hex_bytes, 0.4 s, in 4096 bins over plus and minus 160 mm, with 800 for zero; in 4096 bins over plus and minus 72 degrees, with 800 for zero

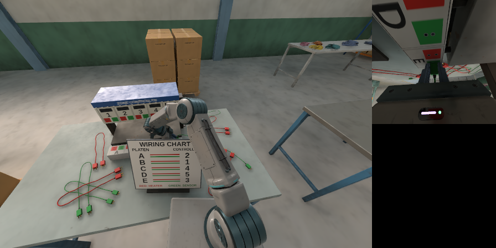R -67 689 545, 64 76 12, -17 -1 99, 19. Base. Camera 765, 0 70 71, 100 0 0

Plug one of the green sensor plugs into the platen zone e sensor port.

800800800803802800B12800800800
